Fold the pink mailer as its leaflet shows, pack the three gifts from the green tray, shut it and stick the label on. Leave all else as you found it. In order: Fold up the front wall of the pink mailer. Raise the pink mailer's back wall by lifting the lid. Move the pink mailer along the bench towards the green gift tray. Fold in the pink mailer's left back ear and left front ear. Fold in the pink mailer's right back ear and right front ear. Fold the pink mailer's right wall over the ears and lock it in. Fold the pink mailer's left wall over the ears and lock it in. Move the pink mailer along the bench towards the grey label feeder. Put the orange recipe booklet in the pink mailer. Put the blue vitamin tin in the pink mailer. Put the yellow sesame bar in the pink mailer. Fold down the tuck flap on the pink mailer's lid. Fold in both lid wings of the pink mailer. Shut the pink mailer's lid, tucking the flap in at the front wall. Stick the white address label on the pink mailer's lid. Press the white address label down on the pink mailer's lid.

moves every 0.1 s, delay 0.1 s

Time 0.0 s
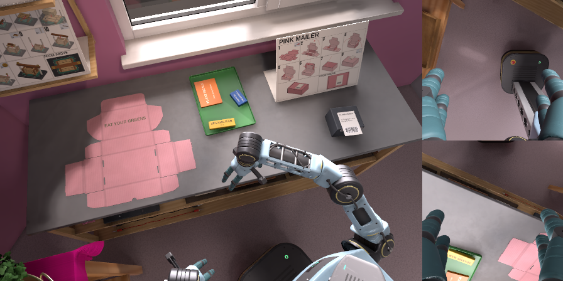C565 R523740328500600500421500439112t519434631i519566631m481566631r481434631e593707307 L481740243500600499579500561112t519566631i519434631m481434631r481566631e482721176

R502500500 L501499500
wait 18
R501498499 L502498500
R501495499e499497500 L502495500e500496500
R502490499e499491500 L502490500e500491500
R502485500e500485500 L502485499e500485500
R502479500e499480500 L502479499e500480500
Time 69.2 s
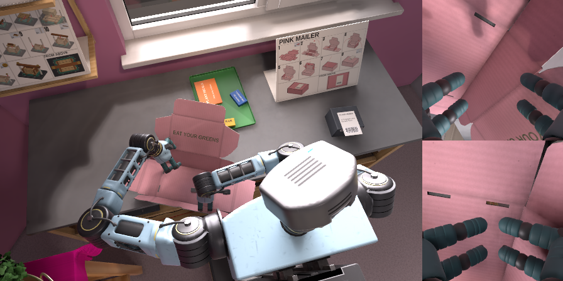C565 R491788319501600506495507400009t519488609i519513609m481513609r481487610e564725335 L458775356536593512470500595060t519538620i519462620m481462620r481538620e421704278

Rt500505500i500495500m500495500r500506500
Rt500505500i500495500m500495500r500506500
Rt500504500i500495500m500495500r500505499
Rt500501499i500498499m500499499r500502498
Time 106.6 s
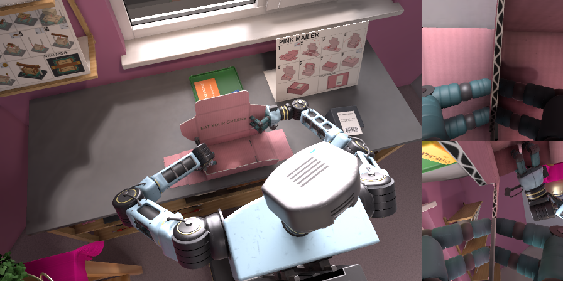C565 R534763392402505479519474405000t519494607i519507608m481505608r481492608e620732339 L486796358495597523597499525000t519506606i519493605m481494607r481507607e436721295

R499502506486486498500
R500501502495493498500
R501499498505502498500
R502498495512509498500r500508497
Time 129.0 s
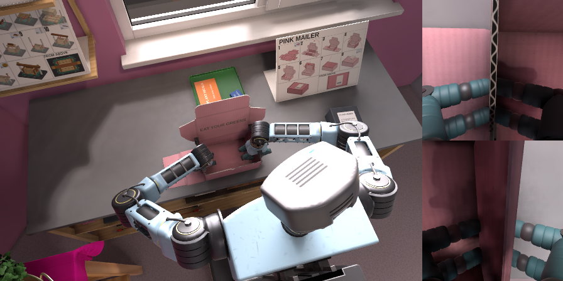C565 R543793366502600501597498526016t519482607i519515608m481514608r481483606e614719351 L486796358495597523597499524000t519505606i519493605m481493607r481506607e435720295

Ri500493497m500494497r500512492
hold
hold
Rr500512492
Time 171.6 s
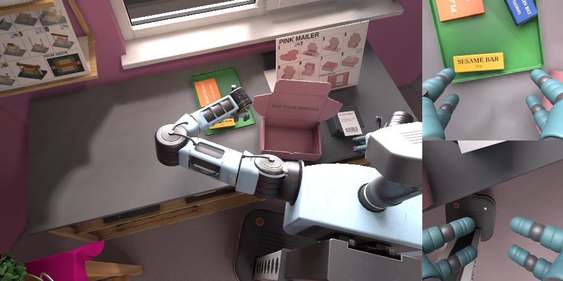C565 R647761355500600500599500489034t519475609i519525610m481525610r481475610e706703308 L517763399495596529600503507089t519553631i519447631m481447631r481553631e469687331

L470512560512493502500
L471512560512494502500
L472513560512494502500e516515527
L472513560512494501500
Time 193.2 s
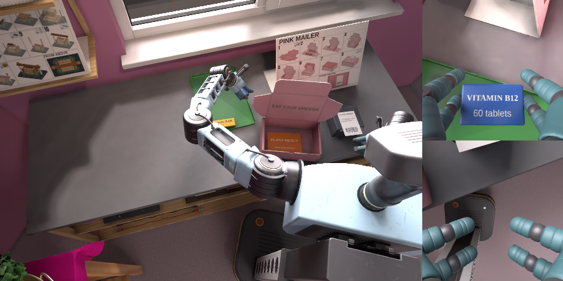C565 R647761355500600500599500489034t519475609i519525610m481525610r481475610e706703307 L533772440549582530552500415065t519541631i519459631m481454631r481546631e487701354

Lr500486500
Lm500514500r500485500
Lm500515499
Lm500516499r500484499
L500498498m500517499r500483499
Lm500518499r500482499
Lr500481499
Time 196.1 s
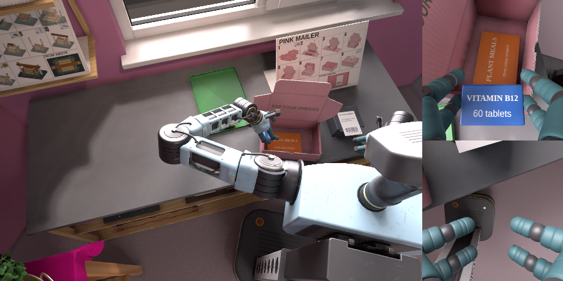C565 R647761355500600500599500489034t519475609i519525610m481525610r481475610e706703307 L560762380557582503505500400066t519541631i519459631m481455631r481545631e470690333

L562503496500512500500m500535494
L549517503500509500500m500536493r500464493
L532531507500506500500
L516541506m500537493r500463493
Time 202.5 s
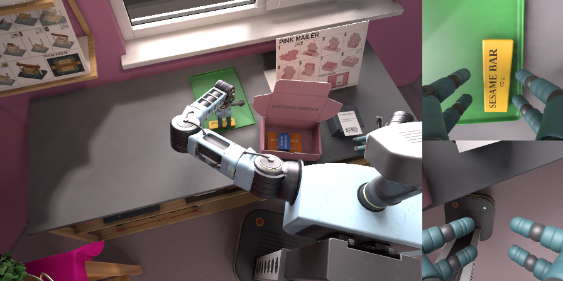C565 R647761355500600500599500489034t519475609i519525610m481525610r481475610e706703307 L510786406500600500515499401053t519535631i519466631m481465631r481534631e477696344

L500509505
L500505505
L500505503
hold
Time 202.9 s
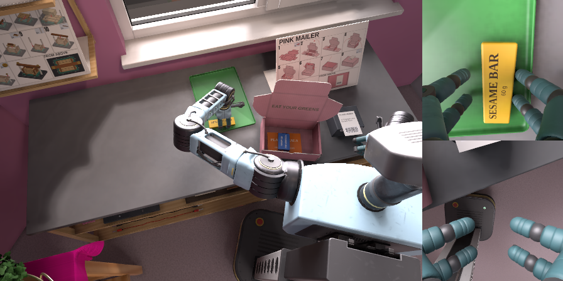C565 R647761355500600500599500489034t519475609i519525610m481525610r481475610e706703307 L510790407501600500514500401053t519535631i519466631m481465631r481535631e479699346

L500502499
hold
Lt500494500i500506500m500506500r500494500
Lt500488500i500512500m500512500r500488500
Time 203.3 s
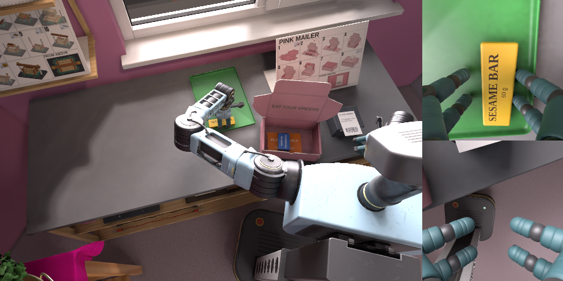C565 R647761355500600500599500489034t519475609i519525610m481525610r481475610e706703307 L509791408500600500514500401053t519535631i519466631m481465631r481535631e480699346

Lt500488500i500512500m500512500r500488500
Lt500496499i500506499m500507499r500493499
Lt500489496i500519494m500518494r500482494
Lt500481493i500530488m500529488r500471488
L500498499t500478492i500533486m500531486r500468486
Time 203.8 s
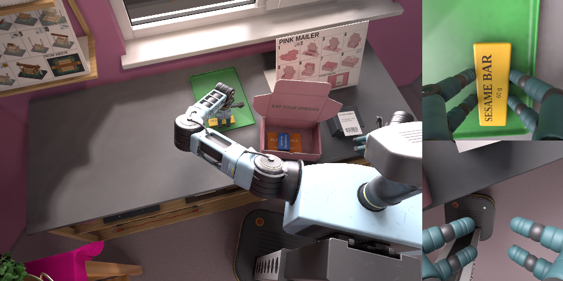C565 R647761355500600500599500489034t519475609i519525610m481525610r481475610e706703307 L509791408500600500514500401035t519525631i519474631m481475631r481526631e480699346

L501489499t500480493
L501478499
L501462498
L500453498
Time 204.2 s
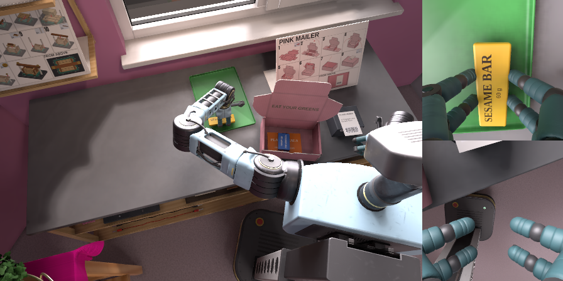C565 R647761355500600500599500489034t519475609i519525610m481525610r481475610e706703307 L509787408500600500514500401034t519525630i519475631m481475631r481525631e479698346

L500461498
hold
L501491499
hold
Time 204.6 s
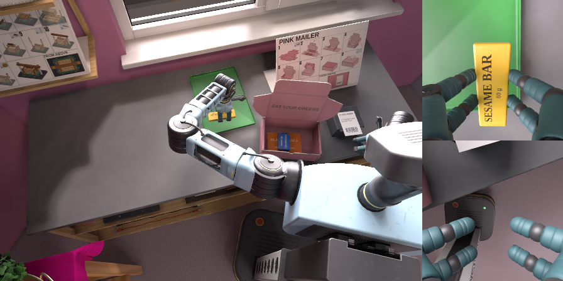C565 R647761355500600500599500489034t519475609i519525610m481525610r481475610e706703307 L510776407500600500514500401034t519525630i519475631m481475631r481525631e476694343

hold
hold
L514491481500502500500
L529483464500505500500
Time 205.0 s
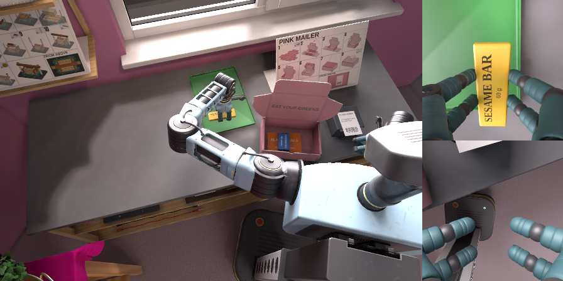C565 R647761355500600500599500489034t519475609i519525610m481525610r481475610e706703307 L510776407500600500514500401034t519525630i519475631m481475631r481525631e476694343

L540477450500507500500
L546476447500508500500
L554480455499508500500
L562485465499507500500
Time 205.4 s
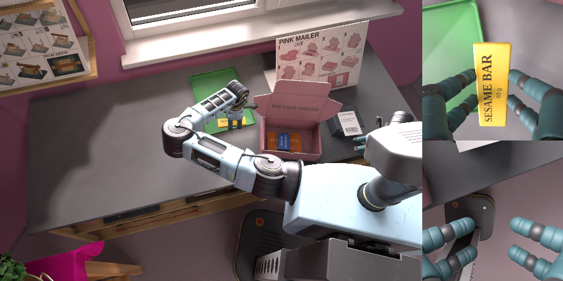C565 R647761355500600500599500489034t519475609i519525610m481525610r481475610e706703307 L524768391500600501506501400034t519525630i519475631m481475631r481525631e472691338

L568489474499506500500
L572490477499506500500
L573493481500506500500
L573495483500507499500e542518542
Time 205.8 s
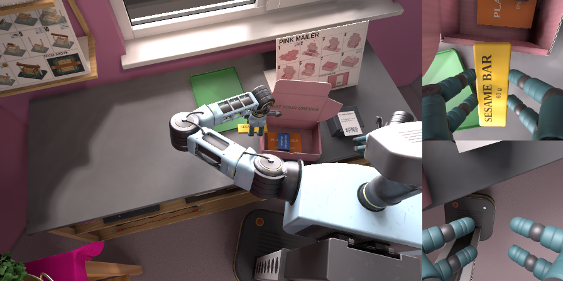C565 R647761356500600500599500489034t519475609i519525610m481525610r481475610e706703307 L544765384500600500500500400034t519525630i519475631m481475631r481525631e477694345

L574497486500507499500
L572500489500506499500
L560512496500505500500
L545526503
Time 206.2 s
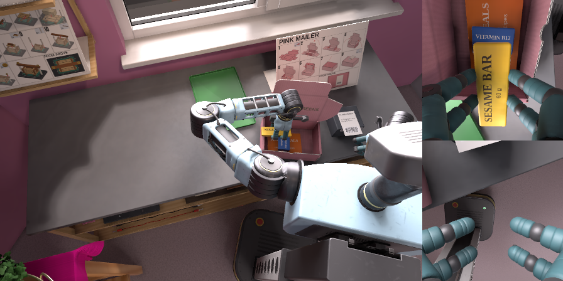C565 R647761355500600500599500489034t519475609i519525610m481525610r481475610e706703307 L567765380500600500492500400034t519525630i519475631m481475631r481525631e492701358

L526541505500502499500
L512548504
L503543501
L499533499
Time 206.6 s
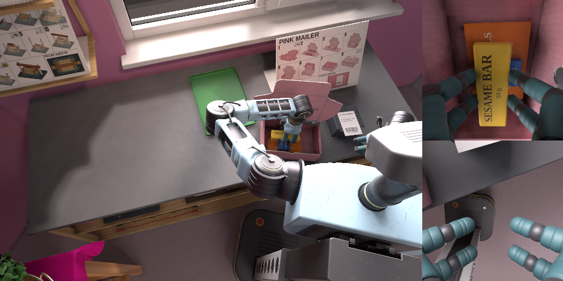C565 R647761355500600500599500489034t519475609i519525610m481525610r481475610e706703307 L577778381499600499490499400034t519525630i519475631m481475631r481525631e503707363

L498519499
hold
hold
hold
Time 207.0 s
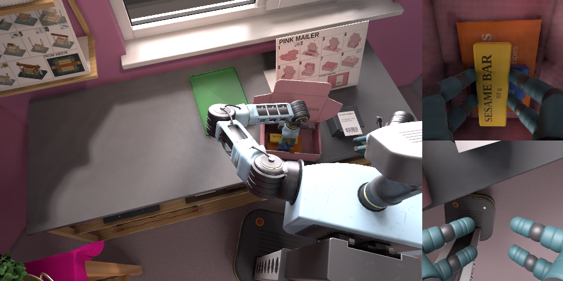C565 R647761355500600500599500489034t519475609i519525610m481525610r481475610e707703307 L576784381500600500490500400034t519525630i519475631m481475631r481525631e504710362

hold
Lt500485495i500525490m500524491r500476491
Lt500495499i500509498m500508498r500492498
Lt500501500i500499500m500499500r500501500
Lt500503500i500497500m500497500r500503500
Lt500505500i500495500m500495500r500505500
Lt500509500i500491500m500491500r500509500
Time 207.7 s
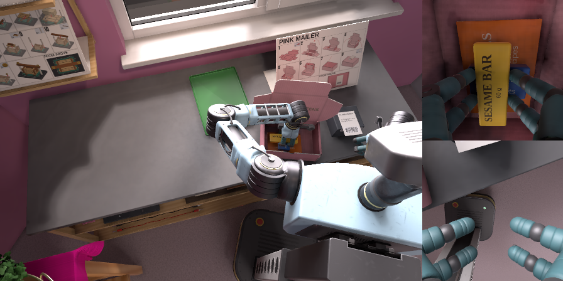C565 R647761355500600500599500489034t519475609i519525610m481525610r481475610e706703307 L576784381500600500490500400039t519527630i519472631m481473631r481528631e504710362

Li500493500r500507500
Lm500495500
hold
hold
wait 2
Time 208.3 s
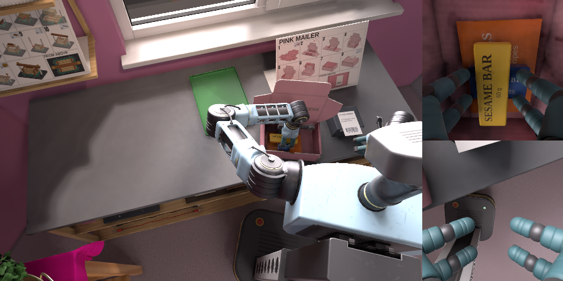C565 R647761355500600500599500489034t519475609i519525610m481525610r481475610e706703307 L576784381500600500490500400054t519535630i519465631m481465631r481535631e504710362

L500497499
L500480500
R497497501501498500500t500501500r500501500 L499462500t500506500i500494500m500494500r500506500
R486486512502489497500t500503499i500496498m500496498r500505498 L494452499499495499500
R473474524504479495500t500502500i500498500m500498500r500502500 L488454498496490497500
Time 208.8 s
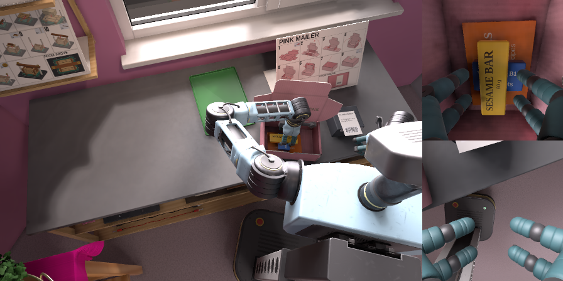C565 R647761356500600500600500490034t519475609i519525610m481525610r481475610e706703307 L576777381501600500490500400059t519538630i519463631m481463631r481537631e503708363

R462464534506471493500t500504498i500494497m500494497r500506497 L478467497492480493500m500497500
R457460538507467492500t500500501i500500501m500500501r500499500 L469479497489472490500
R456458539507466492500t500499500i500501500m500501500 L463488496487467488500
R456458539508466492500i500502501m500502501r500498501 L461491495486465488500t500500501
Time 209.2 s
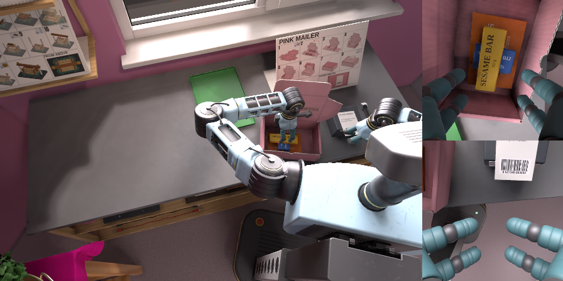C565 R634748369507599508596491526028t519477609i519522609m481522609r481478608e695700325 L568766380511599491517489402066t519541630i519459631m481459631r481541631e491703357

R457458538508466492500 L461492495486464488500
R457458538508466492500 L462493494486464488500
R458458538508466492500 L465498494486464487500
R458458539508466492500 L468503494485465486500
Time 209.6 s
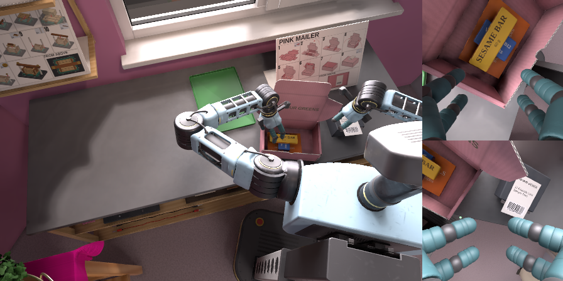C565 R622736380511598518581481555030t519476609i519523609m481523609r481477609e685694335 L557764379528595485548472417066t519541631i519459631m481459631r481541631e480699348

R458460539508466492500 L471507494484465486500
R458462540508466492500 L473510493484466485500
R456471542508466492500 L474512493483466485500
R453480544508465492500 L475513493484466485500
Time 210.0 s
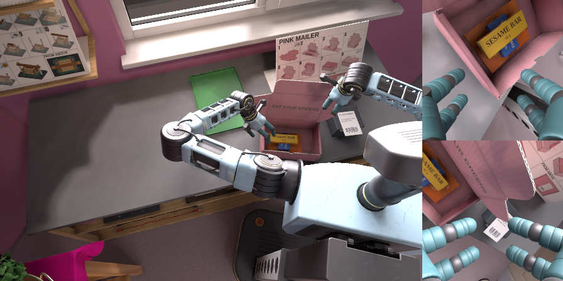C565 R608724394511595529552469580030t519476609i519523609m481523609r481477609e671685343 L548767377549585483569450447066t519541631i519459631m481459631r481541631e472693336

R451487546508465492500 L475513493484466485500
R453491545508467493500 L476512493485468486500
R467494533506476496500 L482508495489477490500
R483496518
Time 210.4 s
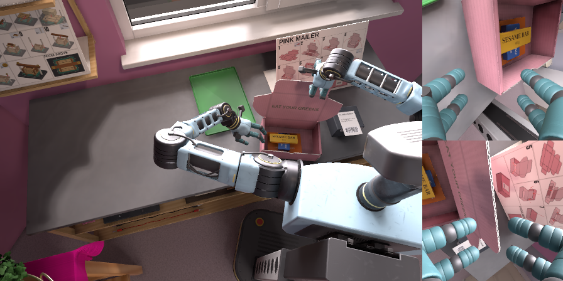C565 R590719411506592540513460591030t519476609i519523609m481523609r481477609e651678347 L540771375569572491571431488066t519541631i519459631m481459631r481541631e467687327

R496498506503495500500 L498501498498495498500
hold
hold
hold
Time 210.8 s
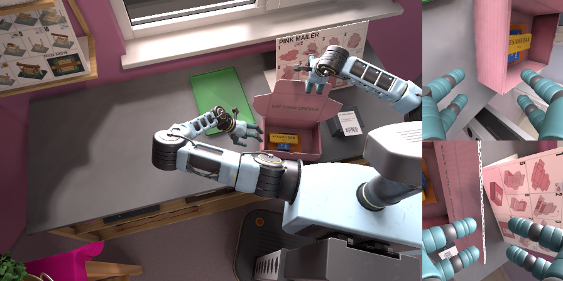C565 R589719412504591542509458590030t519476609i519523609m481523609r481477609e650678347 L539771375570571493570429493066t519541631i519459631m481459631r481541631e467686327

Lt500501500i500498501m500498501r500502501
Lt500507501i500492502m500492502r500508502
Lt500516501i500484501m500484501r500516501
Lt500519500i500479500m500479500r500521500
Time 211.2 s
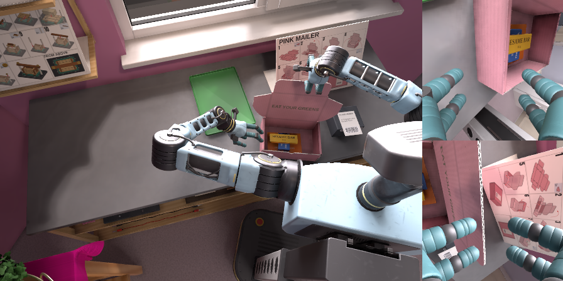C565 R589719412504591542509458590030t519476609i519523609m481523609r481477609e650678347 L539771375570571493570429493074t519545632i519455632m481455632r481545632e467686327

Lt500518499i500482499m500482499r500519499
hold
hold
Lm500498499
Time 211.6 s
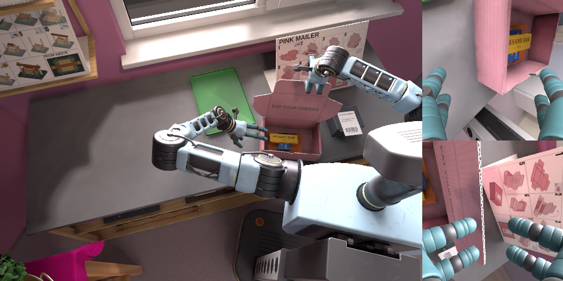C565 R589719412504591542509458590030t519476609i519523609m481523609r481477609e650678347 L539771375570571493570429493112t518566631i519435632m481435632r481566631e467686327

hold
L502500498t500488500i500511500m500511500r500488500
L503503498m500512500
L504505498500500499500t500490499i500510499m500511499
L504506499t500490499i500509499m500510499r500491499
L505506499t500489499i500510499m500511499r500490499
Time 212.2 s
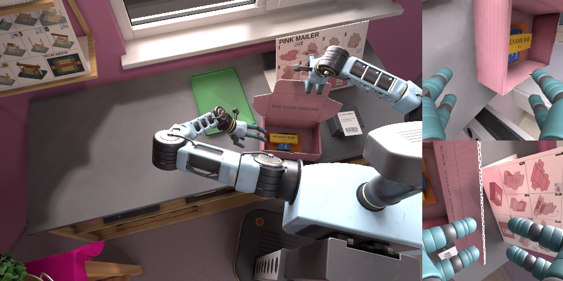C565 R589719412504591542509458590030t519476609i519523609m481523609r481477609e650678347 L540772375571570493570429493092t519554631i519445631m481446631r481555632e468687327

L505507498500500499500t500488494i500511496m500512494r500489498
R501506497501500500500t500505500i500495500m500495500r500505500 L505507498t500495498i500509496m500506500r500490494
R500519496502500500500 L504507498500500499500t500497496i500506495m500505496r500494496
R500529494504500500500t500505500 L505506498500500499500t500497499i500506499m500505499r500496501
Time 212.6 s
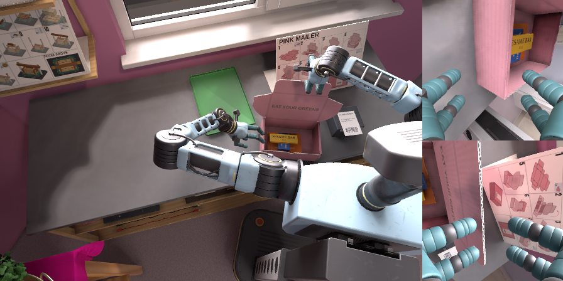C565 R589719412504591542509458590029t519477609i519522609m481522609r481478609e650678347 L541774375571570493569428493070t519542628i519456629m481457628r481544630e468689328

R500533494504500500500t500502499i500496498m500496498r500504498 L505506498t500493499i500510500m500511498r500492504
R501527494504500500500t500504500i500496500m500495500r500504500 L505506499500500499500t500500499i500500499m500500498r500500498
R501516495t500505500i500495500m500495500r500504500 L504506499
Rt500504501i500496501m500496501r500504501 L504507499
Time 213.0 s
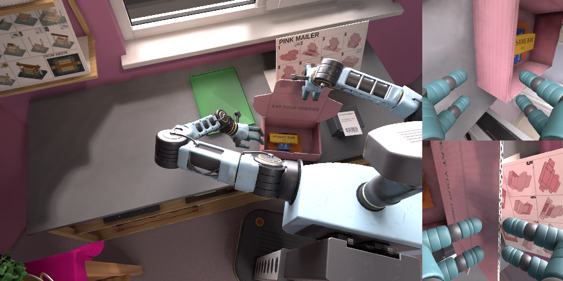C565 R589729411505589546509454588019t519482608i519517608m481517608r481483608e652683347 L542777375572569493568427493058t519538627i519463627m481464627r481538630e468690329

Rt500505501i500496501m500495501r500504501 L504508498r500502498
Rt500505500i500495500m500495500r500504500 L503508498
Rt500505500i500495500m500495500r500505500 L503509499
R501499499t500501500i500495500r500505500 L502509499
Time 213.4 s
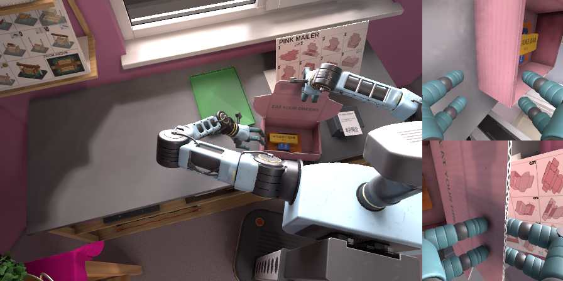C565 R589731411505588547509453588008t519488609i519512609m481512609r481488609e653684347 L543779374573568492568427493066t519541626i519459626m481459626r481541626e469692330

Ri500500499m500500499r500505500 L503509499
R500499493503500499500t500503498i500496497m500496497r500503498e502503499 L502507499
R499498482510500499500t500506495i500491492m500490492r500508493e510502499
R498498469516500499500t500509493i500485488m500484488r500513489e516503498
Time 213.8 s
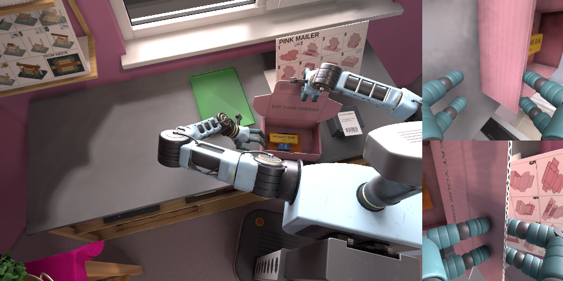C565 R589730410505588547509453588006t519490609i519512610m481511610r481490610e653684347 L544782374573568492568427493067t519542626i519459626m481459626r481543626e470694331

R497499459520500499500t500509492i500485487m500484487r500514488 Lr500497500
R497505455521500498500t500509494i500486489m500486488r500513490 Lt500497500
R497512457521500498500i500488490m500487489 Lt500496500r500496500
R498522466521500498500m500488490 Lr500496500
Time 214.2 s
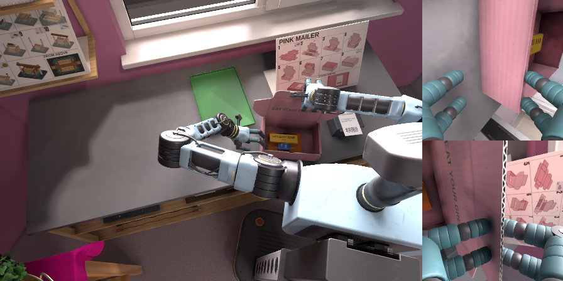C565 R588730400507577563508436577000t519492607i519508608m481507608r481491607e658684346 L544782374573568493567427493068t519543626i519459626m481459626r481543625e470695331

R499531478521500498500i500489492 Lt500496500r500495501
R500538488521500498500e484509502 Lt500496500
R500541495520500498500i500491495m500490494r500510492e478506502 Lr500495501e501499502
R501534497516499498500t500504497i500495498m500495497r500506495e479499502 L501502499t500495501
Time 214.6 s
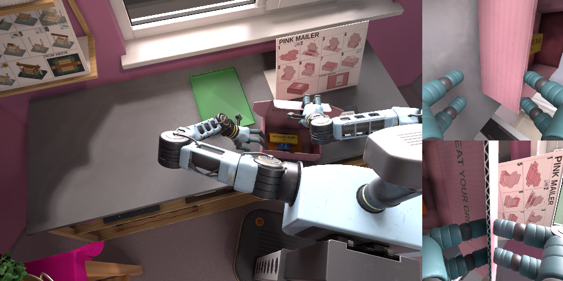C565 R587737391508560580506420560000t519493607i519506605m481506605r481493607e657686346 L544782374573568493568427493067t519543625i519459626m481459626r481543626e470695331

R501519497507499499500t500501498i500499500m500499500r500501498e484495501 Lr500494501
R501505496500499500500t500500497i500501501m500501501r500500497e494488501 Lr500494500
R501496496495500501500t500499496i500504501m500503501r500499496e499484500 Lt500495500
R501492496493500501500t500492497i500511502m500511502r500492496 L501503499500500501500
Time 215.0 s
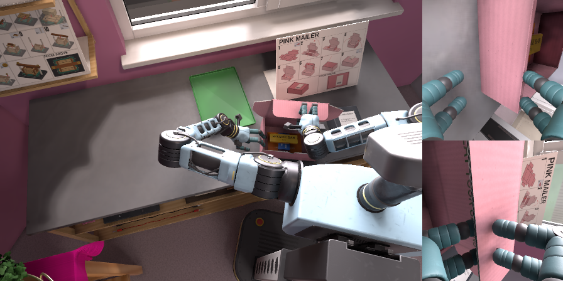C565 R587743390509549587505413549002t519489610i519508604m481508605r481489610e651685347 L544782374573568493567426493067t519542626i519459626m481459626r481542626e470694332

R500490496492500501500t500487499i500517504m500517504r500487498
R500485491492500501500i500518503m500518503r500488500 Lt500495500r500493500
R499477483490500501500i500516503m500515503r500493502
R499466477488500501500t500499501i500511502m500510502
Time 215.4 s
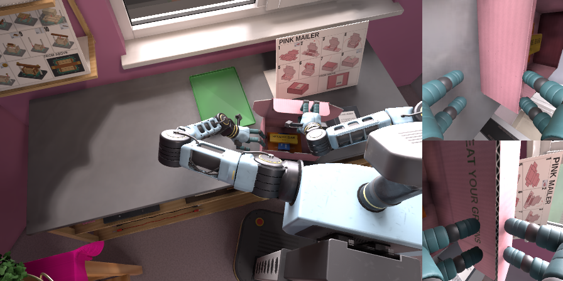C565 R587740389508556583505417555027t519478608i519522608m481522608r481479608e653681347 L544782374573567493567426493067t519542626i519459626m481459626r481542626e470694332

R498456476484500501500i500506501m500503501
R499459480485500501500i500501500m500499500 Lt500494500
R499472488i500498499m500498499 Lr500493500
R500486494i500498500
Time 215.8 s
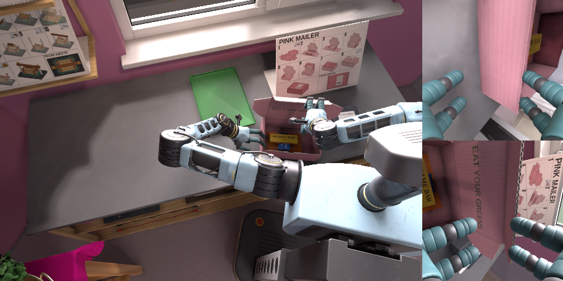C565 R586728381507569572507428569032t519477609i519525609m481525609r481477609e657674346 L544782374574567493567426493066t519541626i519459626m481459626r481542626e470694332

Ri500498500m500498500
Lr500492500
hold
R504500500498500502500r500501500 L500501499t500497500i500506492m500507492r500496500
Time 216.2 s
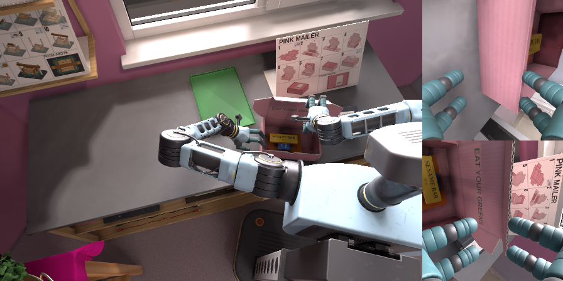C565 R586725380507571570507429570030t519477609i519523609m481523609r481477609e657673346 L544782374574567493567426493066t519541626i519459626m481459626r481542626e470694332

R521498500491499509500t500502499i500497498m500497498r500504498 L494493499t500499500i500514485m500514485r500498500
R541496499483497516500t500501500i500499500m500499500r500501500 L487481502501502501500m500513486r500499500
R558494498477495522500 L483467509509510501500i500510489m500510489
R564495499474495525500 L482456518518521501500i500505497m500505497
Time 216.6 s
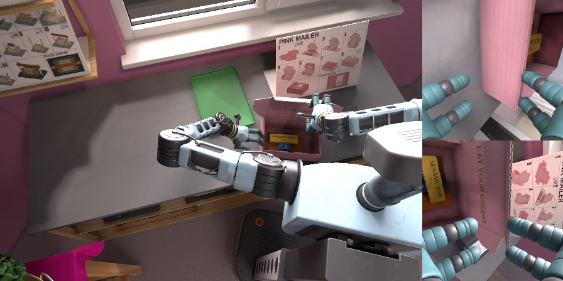C565 R590725380501576565511436576027t519478608i519522608m481522608r481479608e666674344 L542780375573568492567427493055t519541626i519470615m481470615r481541626e469692331

R560502506473495527500 L481451523525529500500t500489496i500508498m500508498r500484495
R552512516473495527500 L480449527528532500500t500497494i500503498m500503498r500495492
R542523528473494528500 L479448528529533500500t500488486i500501498m500501498r500488486
R536532536473494527500 L479448529529534500500t500492488i500501499m500500499r500494488
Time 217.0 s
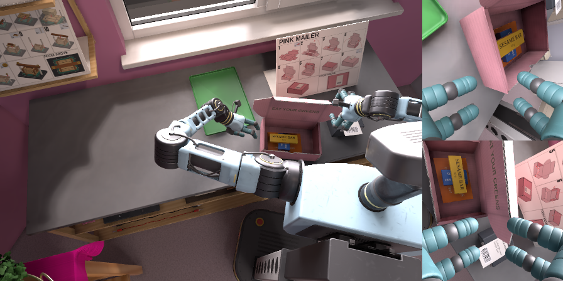C565 R609726381474588539520466592028t519478609i519522609m481522609r481478609e693681330 L536766381570570490561433459040t519534623i519477610m481477610r481532623e468687328

R533537541473495528500 L480448528529534500500t500492490r500493490
R531537540475496526500 L484450528529534500500t500497498i500503499m500503499r500498499
R522527528482497519500 L502460530529534500500t500493497i500511494m500512494r500489495
R513515514 L522472533529534500500t500497499i500500499m500501500r500498499
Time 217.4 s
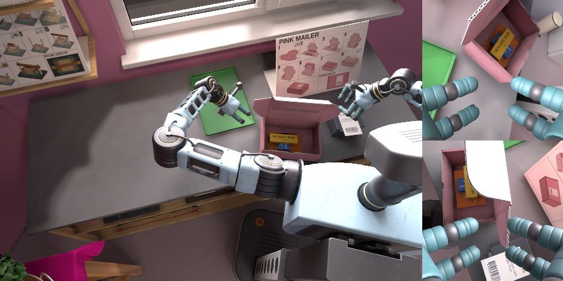C565 R619737393446584509519502598028t519478609i519522609m481522609r481478609e695693327 L529749391566574488538453420031t519526611i519478609m481478609r481526611e468685329

L539482535529534500500t500499498i500498501m500498501r500500498
L544487533527532500500t500500499r500501500
L534490523520523500500
L520494512t500499500
